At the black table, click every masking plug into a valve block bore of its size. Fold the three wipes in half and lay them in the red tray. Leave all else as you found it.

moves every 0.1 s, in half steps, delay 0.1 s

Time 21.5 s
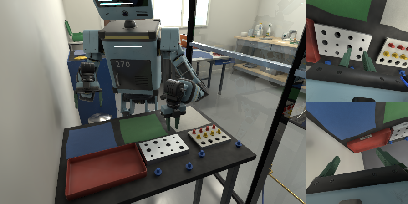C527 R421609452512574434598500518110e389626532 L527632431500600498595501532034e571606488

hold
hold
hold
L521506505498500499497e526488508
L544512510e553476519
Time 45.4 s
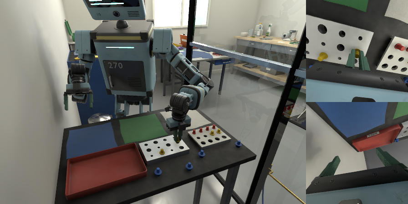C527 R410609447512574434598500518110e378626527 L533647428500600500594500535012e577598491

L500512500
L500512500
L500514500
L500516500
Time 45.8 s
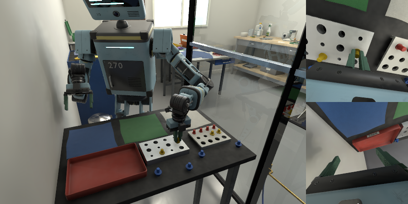C527 R410609447512574434598500518110e378626527 L533648428500600500594500535012e577598491

L500518500
L500520500
L500522500
L500524500
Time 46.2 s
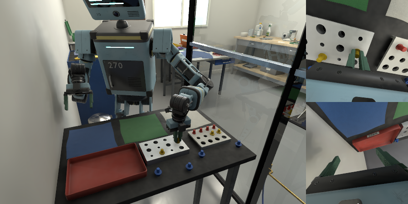C527 R410609447512574434598500518110e378626527 L533648428500600500594500535012e577598491

L500524500
L500522500
L500526500
L500528500
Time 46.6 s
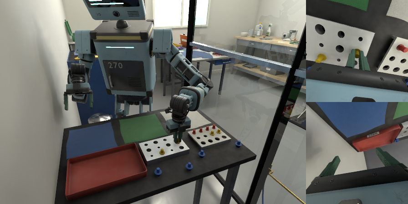C527 R410609447512574434598500518110e378626527 L533649428500600500594500535012e577599491

L500530500
L501502498
hold
hold
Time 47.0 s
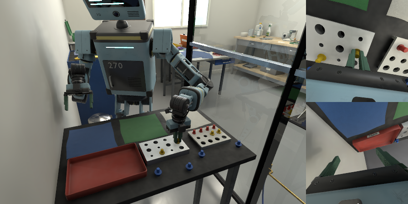C527 R410610447512575434598500518110e378627527 L533649428500600500594500535012e577599491

hold
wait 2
L500500500
hold
R500502500
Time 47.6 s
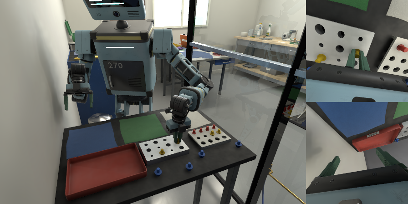C527 R410609447512574434598500518110e378626527 L533649428500600500594500535012e577599491

hold
hold
hold
hold
L500498500
L500496500
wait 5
L500500500
hold
hold
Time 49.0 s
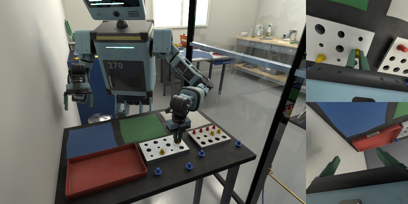C527 R410609447512574434598500518110e378626527 L533649428500600500594500535012e577599491

hold
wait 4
L500500500500500500512
hold
hold
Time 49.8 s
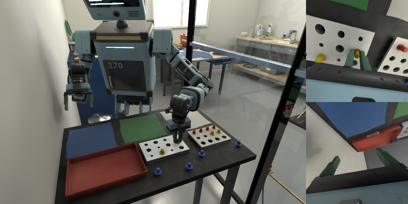C527 R410609447512574434598500518110e378627527 L533649428500600500594500535024e577599491

hold
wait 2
L500478500
L503458502
L522454507
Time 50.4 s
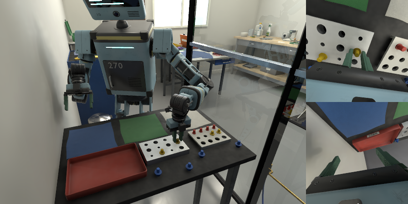C527 R410609447512574434598500518110e378627527 L533646428500600500594500535024e577598491

L540464515
L560478522
L573492528
L582498529
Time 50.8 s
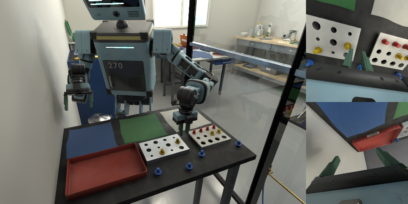C527 R410609447512574434598500518110e378627527 L543640432500600500594500535024e584593495

L585500531
L585500531
L585500531
L584500530
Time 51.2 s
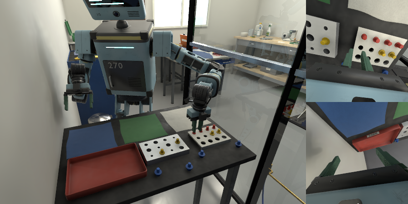C527 R410609447512574434598500518110e378627527 L562640438500600500594500535024e595581506

L580500528e535398526
L572504525
L563508521498500499500
L545520516
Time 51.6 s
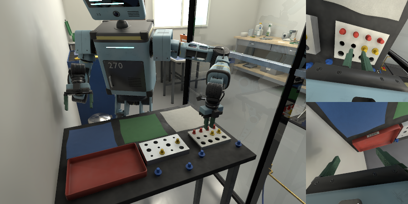C527 R410609447512574434598500518110e378627527 L578641445500600500594500535024e603560512

L528528509
L514534505
L506530502
L502524501
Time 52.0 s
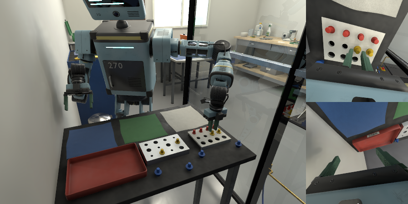C527 R410609447512574434598500518110e378627527 L584647447500600500594500535024e603552510

L500518500
L500514500
L500510500
L500506500
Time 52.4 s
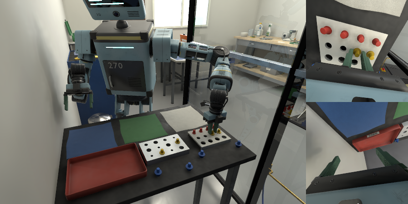C527 R410609447512574434598500518110e378627527 L584650447500600500594500535024e603560513

hold
hold
L500500500500500500494
hold
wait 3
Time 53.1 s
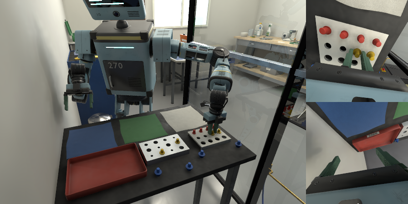C527 R410609447512574434598500518110e378627527 L584651447500600500594500535024e603562513

L500500500500500500494
hold
L500500500500500500496
hold
L500500500500500500496
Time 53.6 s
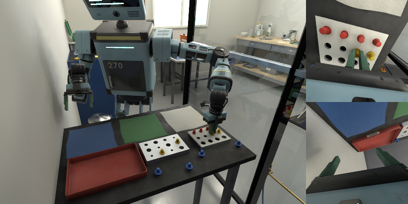C527 R410609447512574434598500518110e378627527 L584651447500600500594500535012e603562513

hold
L500500500500500500504
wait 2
L500480500
L498460499500502500500
L491448496e498414474
L479448495
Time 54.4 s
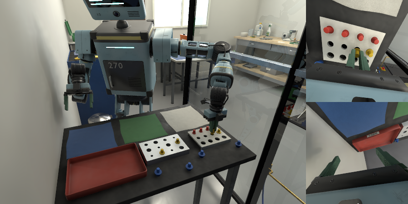C527 R410609447512574434598500518110e378627527 L584645447500600500594500534012e603554511

L465464495
L453486495e506588523
L445498492e499642530
L436500488500498500500e483634508
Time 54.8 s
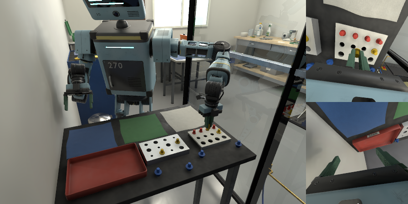C527 R410610447512575434598500518110e378626527 L575639445500600500594500534012e603553511

L419496481
L409502484e465586466
L407498480e459570458
L407502483
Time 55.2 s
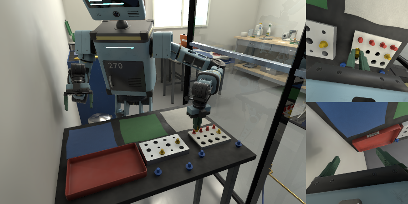C527 R410609447512574434598500518110e378627527 L558639441500600500594500534012e598577509

L407502483
L409502484
L412500484
L416500484
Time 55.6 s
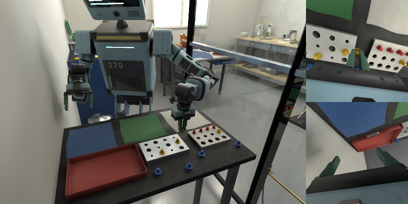C527 R410609447512574434598500518110e378626527 L538639438500600500594500534012e587591499

L422502483e450524452
L430506486e458512455
L440512488e460512466
L460524492
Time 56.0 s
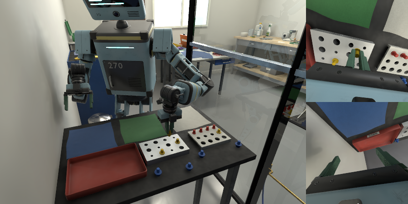C527 R410609447512574434598500518110e378627527 L521640434500600500594500534012e577597489

L478530497500500500500
L493524500
hold
hold
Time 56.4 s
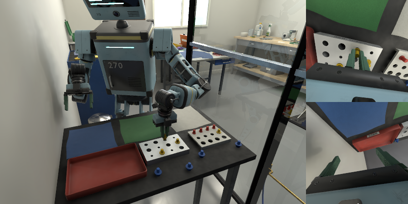C527 R410609447512574434598500518110e378626527 L517645433500600500594500534012e572600487

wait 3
L503504499
L503508499
L503512499
L500512500
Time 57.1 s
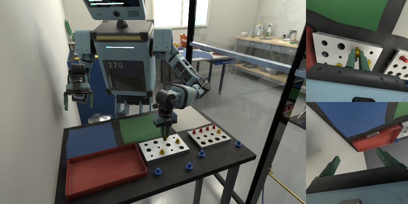C527 R410609447512574434598500518110e378626527 L518645433500600500594500534012e572600487

L501512498
L501512498
L501514498
L501514498
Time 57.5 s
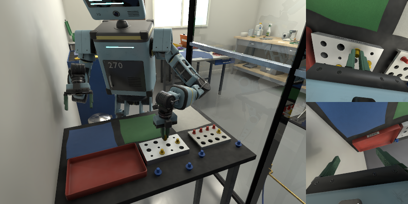C527 R410609447512574434598500518110e378626527 L517647433500600500594500534012e572600487

L501512498
L501516498
L501518498
L503520499
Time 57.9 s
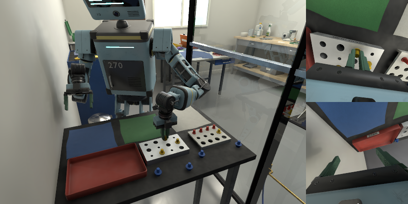C527 R410609447512574434598500518110e378626527 L517647433500600500594500534012e572600487

L503522499
L503524499
L503526499
L502528501
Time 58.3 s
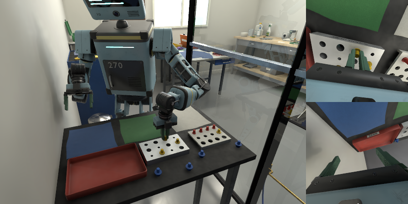C527 R410609447512574434598500518110e378626527 L518648433500600500594500534012e572601488

L502530501
L502532501
R502502497 L501502498500500500500
L501494498
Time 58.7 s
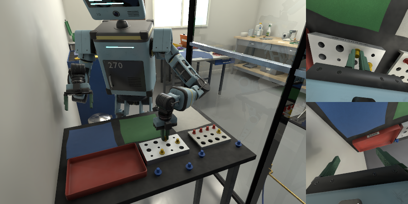C527 R410609447512574434598500518110e378626527 L518649433500600499594500534012e572601488

R501498498
L501494498500500500500
R499500502
hold
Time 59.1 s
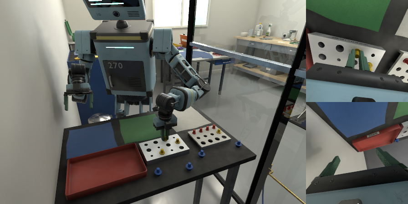C527 R410609447512574434598500518110e378627527 L518649433500600500594500534012e572601488

hold
L502494501
L502494501501500498500
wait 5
L500500500500500500500
hold
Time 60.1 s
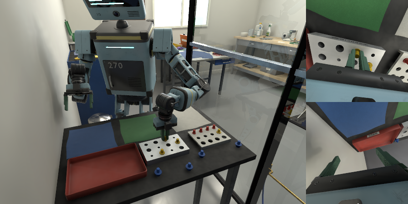C527 R410609447512574434598500518110e378626527 L518649433500600500594500534012e572601488

hold
hold
L500500500500500500512
hold
hold
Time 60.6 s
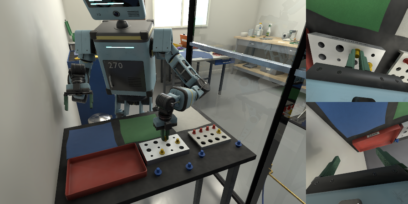C527 R410609447512574434598500518110e378626527 L518649433500600500594500534017e572601488

hold
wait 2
L502480501
L506460502500498500500
L521456505
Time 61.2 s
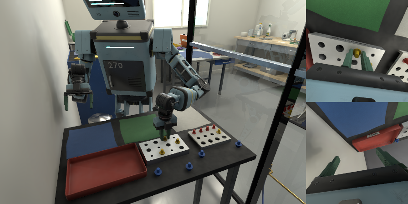C527 R410609447512574434598500518110e378627527 L518648433500600500594500534024e572601488

L539468510
L559482513
L569494516
L575500517
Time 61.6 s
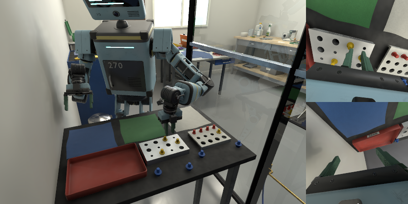C527 R410609447512574434598500518110e378626527 L525641435500600500594500535024e578596490

L581500516
L585498517
L589498519
L590500520
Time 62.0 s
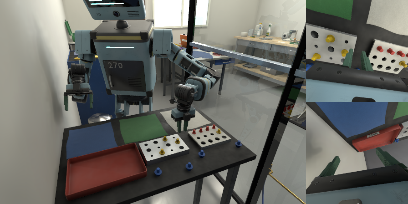C527 R410609447512574434598500518110e378627527 L543640439500600500594500535024e590587500

L589500519
L589498519
L589498519
L584500518
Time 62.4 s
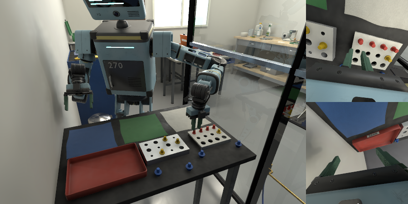C527 R410609447512574434598500518110e378627527 L562640443500600500594500535024e600571509

L581502516
L576500516e504394493
L574500516e495414494
L568502514e494446501
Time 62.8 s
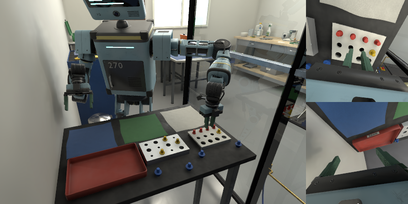C527 R410609447512574434598500518110e378626527 L580641447500600500594500535024e603548510

L559510513e497470501
L542520509e500496500
L528526505
L512532503
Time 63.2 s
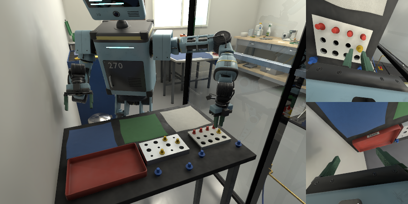C527 R410609447512574434598500518110e378626527 L593643450500600500594500535024e603540510

L503532502
L500524500
L500520500
L500514500
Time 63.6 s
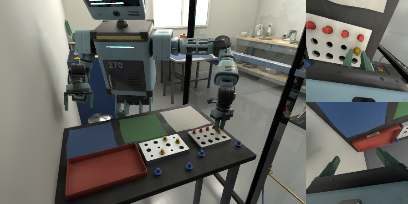C527 R410609447512574434598500518110e378626528 L594649451500600500594500535024e603547511

L500510500
hold
hold
hold
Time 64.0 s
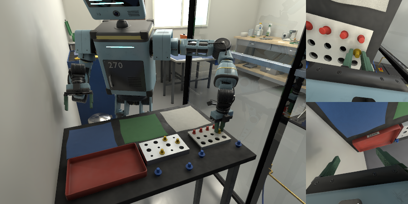C527 R410609447512574434598500518110e378626528 L594651451500600500594500535024e603549511

L500500500500500500494
hold
L500500500500500500494
hold
